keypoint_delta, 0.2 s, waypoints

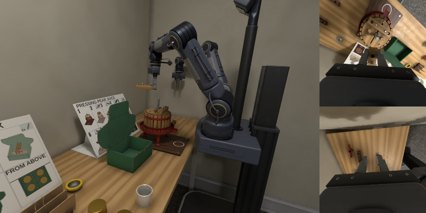R 172 179 1498, 0 100 0, 93 0 -38, 32. L -25 130 1018, 0 100 0, 9 0 -100, 25. Base. Camera 482, 1 24 97, 100 -6 0

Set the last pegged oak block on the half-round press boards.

R495504498 L500502500499499525501499475 B500500500
